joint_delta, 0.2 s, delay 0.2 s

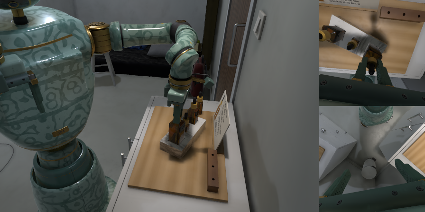R joints 137 37 -94 115 -95 115 -140, 390 -131 314, 0 0 -100, 0 100 0, 110. L joints 104 60 -89 111 131 -114 -60, 474 293 153, -1 0 -100, 52 -85 0, 23. Torso joints 257. Base. Camera 881 -142 600, -62 54 -56, 66 76 0

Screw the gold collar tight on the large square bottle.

R499500499501500499501500 L429498586500502451023477 B500500500
